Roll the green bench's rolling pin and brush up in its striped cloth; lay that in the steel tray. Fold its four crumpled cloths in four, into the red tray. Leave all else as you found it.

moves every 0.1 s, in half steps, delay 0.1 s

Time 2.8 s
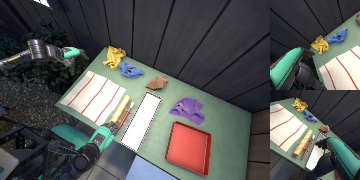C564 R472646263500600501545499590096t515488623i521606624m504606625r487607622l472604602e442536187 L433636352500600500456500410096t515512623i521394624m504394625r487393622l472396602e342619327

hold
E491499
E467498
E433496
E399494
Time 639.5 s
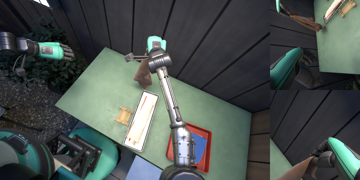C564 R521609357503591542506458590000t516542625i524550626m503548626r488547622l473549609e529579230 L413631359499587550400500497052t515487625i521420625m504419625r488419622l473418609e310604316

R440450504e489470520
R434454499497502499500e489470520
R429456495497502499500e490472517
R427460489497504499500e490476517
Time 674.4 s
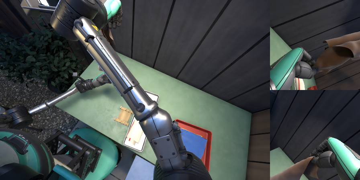C564 R479567342506593537514463592000t516542625i524550626m503548626r488547622l473549609e521557235 L476652339582466454451500413000t514459625i520449626m504452625r488453622l473451609e364658284

hold
hold
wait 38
R503502498 L494496502504502499500
R507504496 L489492505512502499500
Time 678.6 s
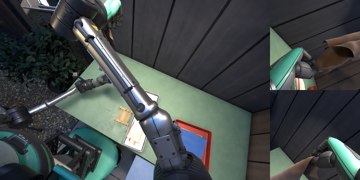C564 R479567342506593537514463592000t516542625i524550626m503548626r488547622l473549609e521557235 L476652339582466454451500413000t514459625i520449626m504452625r488453622l473451609e364658284

R512506492498498501500 L480486509517504500500
R515508490499498503500 L475482512522504500500
R517512489499498503500 L468478514528506498500
R520514487499498503500 L467476515532508498500e479486533
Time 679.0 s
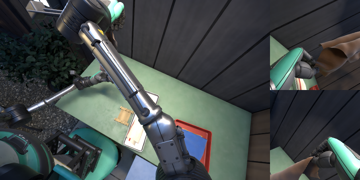C564 R482569341505593537514463592000t516542625i524550626m503548626r488547622l473549609e523559233 L473650340581471449449509415000t514459624i520449626m504452625r488453622l473451609e361657287

R520514487499498503500 L465472516533508499500e477484537
R520516487499498503500 L467470515533508499500
R520518487498498501500 L467468512533508499500
R520516487499496503500 L467470512534508501500
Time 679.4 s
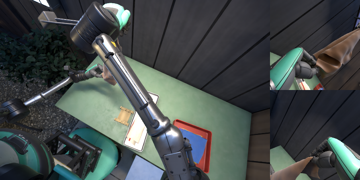C564 R486572338502593537513464592000t516542625i524550626m503548626r488547622l473549609e525562229 L466645343578484439445529422000t514459624i520449626m504452625r488453622l473451609e358655294

R520518487498496504500 L470468513533508499500
R520520487 L472466512533508499500
R520520487498498501500 L472466512533508499500
R520520487499498503500 L472466512533508499500t504478491
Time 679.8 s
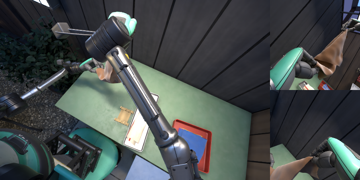C564 R490576335500593536511465593000t516542625i524550626m503548626r488547622l473549609e527566225 L459639346574499433441546434000t514458624i520449626m504452626r488453622l473451609e355651300

R518522488498498504500 L473464511533508499500
R518522488 L477462509533508499500
R518522488499498503500 L478464507533508499500
R517524489499498503500 L480464506533508499500
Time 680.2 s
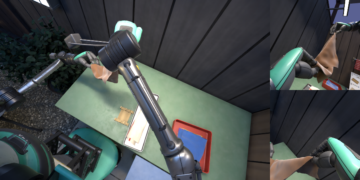C564 R494580333498594535511466593000t516542625i524550626m503548626r488547622l473549609e529569220 L454632348570516431438561450000t513458624i520448626m504452626r488453622l473451609e353647306

R514524488499498503500 L480462506533508499500
R514522488499498503500 L482462505533508499500e490472531
R515524490498496504500 L483462504533508499500
R515524490 L483460504533508499500
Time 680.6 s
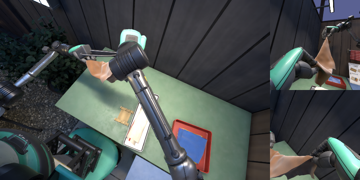C564 R496585331496594535510466593000t516542625i524550626m503548626r488547622l473549609e530573216 L450626349567530432436570467000t513458624i520448626m504451626r488453622l473451609e351642312

R512524489498498501500 L485460503533508499500
R510526490499498503500 L487462502533508499500
R509526492499498503500 L490464500533508499500
R509526492499498503500 L490464500533506499500
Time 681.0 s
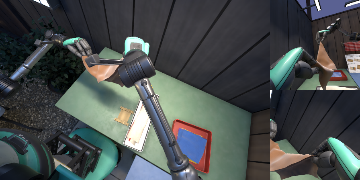C564 R499591329493594534509467594000t516542625i524550626m503548626r488547622l473549609e530576212 L447618350563547439435576491000t513457624i520448626m504451626r488453622l473451609e351637318

R507526493498498501500 L491464497534506501500
R505528494497498502500 L491464497533508499500
R505528494498498504500 L491464497533508499500
R505528494499498503500 L491466497533508499500
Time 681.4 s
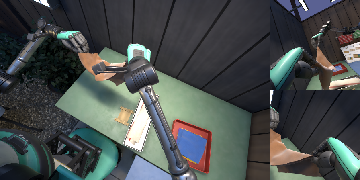C564 R501596327491594532508468594000t516542625i524550626m503548626r488547622l473549609e531578210 L445611350561561449436575513000t513457624i520448626m504451626r488453622l473451609e351632322

R503526493499498503500 L494466495533508499500
R503526493499498503500e498504489 L496466493533508499500
R502528496499496503500e499502491 L496466493533508499500
R499526498 L497468492533508499500
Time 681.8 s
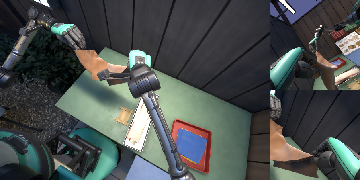C564 R502602326489594532507469595000t516542625i524550626m503548626r488547622l473549609e531580207 L443604349559571461437570534000t513457624i520448626m504451626r488453622l473451609e352626326

R496526498499498503500 L497470492533508499500
R496524498498498504500 L497470492533508499500
R494524499 L497468492534506501500
R493524500498498501500 L499470491533506499500
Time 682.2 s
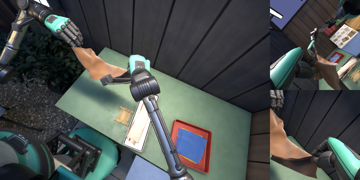C564 R501608325486594531506470595000t516542625i524550626m503548626r488547622l473549609e531581206 L442598348557578476440560553000t513457624i520448626m504451626r488453622l473451609e352621329

R490522500499498503500 L498474494530506499500
R493518500499498503500 L498478494526506499500e498476511
R496512501 L498482497520506501500
R496508501 L498488497513504501500
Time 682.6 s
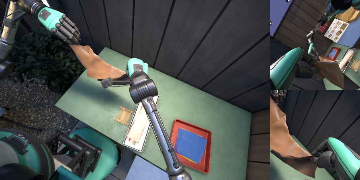C564 R500612326484594530505470595000t516542625i524550626m503548626r488547622l473549609e531582207 L442593348557582490443548566000t513457624i520448626m504451626r488453622l473451609e353616331

R496504501 L501494497507502500500
hold
R500500500 L500498500
hold
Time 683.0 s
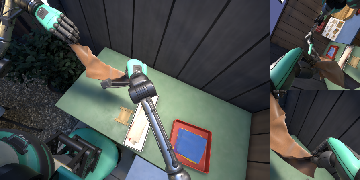C564 R499614326484594530505470595000t516542625i524550626m503548626r488547622l473549609e531582207 L442591347557582496444542571000t513457624i520448626m504451626r488453622l473451609e353614332

hold
hold
hold
hold
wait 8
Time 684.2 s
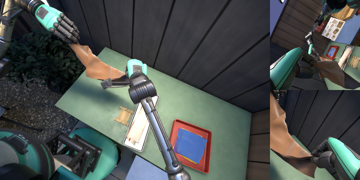C564 R499614326484594530505470595000t516542625i524550626m503548626r488547622l473549609e531582207 L442591347557582496444542571000t513457624i520448626m504451626r488453622l473451609e353614332

hold
hold
hold
hold
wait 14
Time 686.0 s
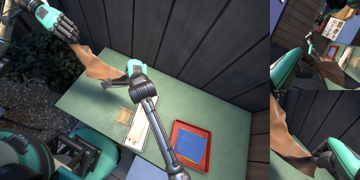C564 R499614326484594530505470595000t516542625i524550626m503548626r488547622l473549609e531582207 L442591347557582496444542571000t513457624i520448626m504451626r488453622l473451609e353614332

hold
hold
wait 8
R499508498498498504500t501520492i496488495m501495497r500501500l499502500
R498516497497494507500t500505497i497500499m500506499r499508501l498508501
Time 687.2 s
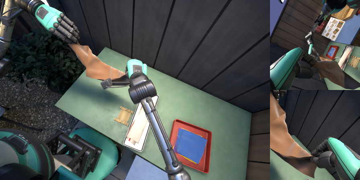C564 R499614326484594530505471595000t516542625i524550626m503548626r488547622l473549609e531582207 L442591347557582496444542571000t513457624i520448626m504451626r488453622l473451609e353614332

R496528498495492511500t499486500i497515500m500518500r499519501l498521501
R495534496495490513500t499478500i498516499m501521501r499521500l500522500
R493538497494490519500t500477501i499518500m501514500r501515500l501515499
R493538497494490523500t500488500i499512500m500510500r501509499l501507499
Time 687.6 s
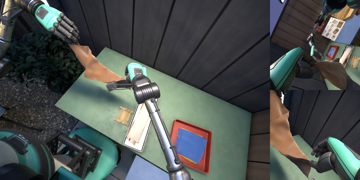C564 R498619325476594526501474596015t515532624i522561625m504563626r486564622l471567610e531584207 L442591347557582496444542571000t513457624i520448626m504451626r488453622l473451609e353614332

R493536500494490526500m500505499l501504499
R491532501494490526500r500503500
R489528502494490526500
R489528502495490525500
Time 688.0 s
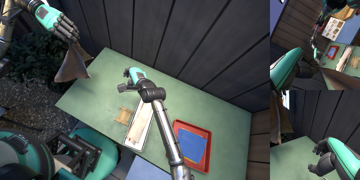C564 R495627325456588518498479598038t515520624i521573625m504573625r487573622l472575609e531587209 L442591347557582496444542571000t513457624i520448626m504451626r488453622l473451609e353614332

R489528502495490525500
R487528502494490526500
R485530503492492524500
R485530503492494524500e499516520
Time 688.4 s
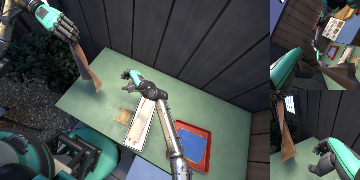C564 R492633325440579511495482598038t515520624i521573625m504573625r487574622l472576609e531590212 L442591347557582496444542571000t513457624i520448626m504451626r488453622l473451609e353614332

R482530505491496526500e499516523
R480530506491496526500e497520521
R477532506491496526500
R477530506492498527500
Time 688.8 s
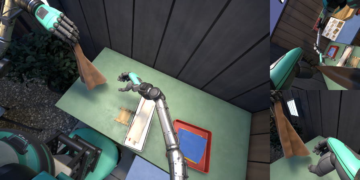C564 R488639326426568504494487599038t515520624i521573625m504573625r487574622l472576609e531594217 L442591347557582496444542571000t513457624i520448626m504451626r488453622l473451609e353614332

R477530506492498527500e492540520
R477528509492498524500e490544521
R476526507491498526500e488548518
R477524506491500526500e487548513
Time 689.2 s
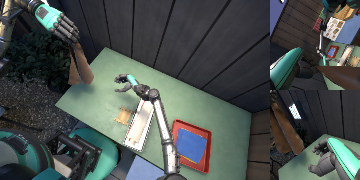C564 R483644328415553499494492600038t515520624i521573625m504573625r487574622l472576609e530602222 L442591347557582496444542571000t513457624i520448626m504451626r488453622l473451609e353614332

R479522505491502526500e485546510
R479522505492502524500e484544508
R482518505494502523500e483542507
R485516503493502522500e483540504
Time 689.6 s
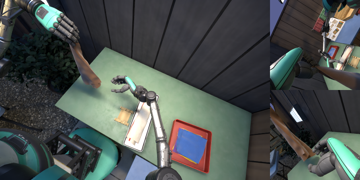C564 R478649329407536497496497600038t515520624i521573625m504573625r487574622l472576609e527612225 L442591347557582496444542571000t513457624i520448626m504451626r488453622l473451609e353614332

R488510503494502516500e487532502
R491508501497502509500
R496504501499502506500
hold
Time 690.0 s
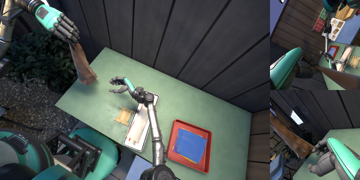C564 R476650329404526498497500600038t515520624i521573625m504573625r487574622l472576609e524618225 L442591348557582496444542571000t513457624i520448626m504451626r488453622l473451609e353614332

hold
hold
hold
hold
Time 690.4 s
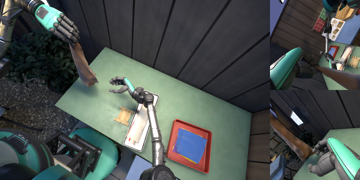C564 R476650329403525498498500600038t515520624i521573625m504573625r487574622l472576609e524619225 L442591347557582496444542571000t513457624i520448626m504451626r488453622l473451609e353614332

hold
hold
hold
hold
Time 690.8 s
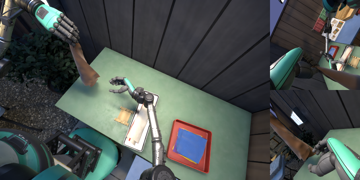C564 R476650329403526498498500600038t515520624i521573625m504573625r487574622l472576609e524619225 L442591347557582496444542571000t513457624i520448626m504451626r488453622l473451609e353614332

hold
hold
hold
hold
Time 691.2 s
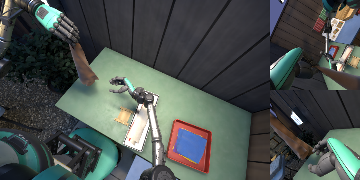C564 R476650329403526498498500600038t515520624i521573625m504573625r487574622l472576609e524619225 L442591347557582496444542571000t513457624i520448626m504451626r488453622l473451609e353614332

hold
hold
hold
hold
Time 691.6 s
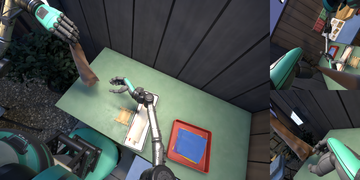C564 R476650329403526498498500600038t515520624i521573625m504573625r487574622l472576609e524619225 L442591347557582496444542571000t513457624i520448626m504451626r488453622l473451609e353614332

hold
hold
hold
hold
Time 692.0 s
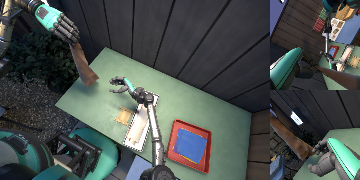C564 R476650329403526498498500600038t515520624i521573625m504573625r487574622l472576609e524619225 L442591347557582496444542571000t513457624i520448626m504451626r488453622l473451609e353614332

hold
hold
hold
hold
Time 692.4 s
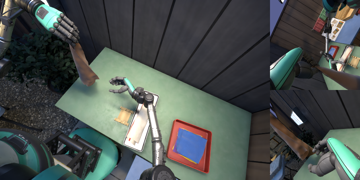C564 R476650329403526498498500600038t515520624i521573625m504573625r487574622l472576609e524619225 L442591347557582496444542571000t513457624i520448626m504451626r488453622l473451609e353614332

hold
hold
hold
hold
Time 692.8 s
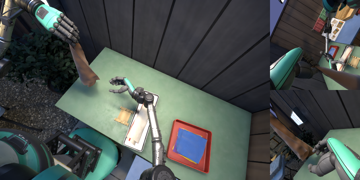C564 R476650329403526498498500600038t515520624i521573625m504573625r487574622l472576609e524619225 L442591347557582496444542571000t513457624i520448626m504451626r488453622l473451609e353614332

hold
hold
hold
hold
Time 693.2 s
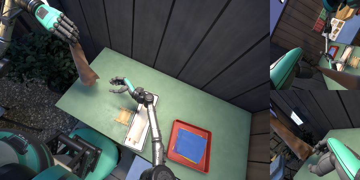C564 R476650329403526498498500600038t515520624i521573625m504573625r487574622l472576609e524619225 L442591347557582496444542571000t513457624i520448626m504451626r488453622l473451609e353614332

hold
hold
hold
hold
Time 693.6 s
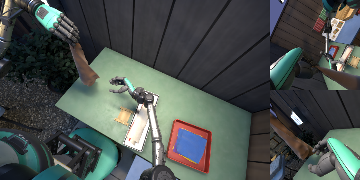C564 R476650329403526498498500600038t515520624i521573625m504573625r487574622l472576609e524619225 L442591347557582496444542571000t513457624i520448626m504451626r488453622l473451609e353614332

hold
hold
hold
hold
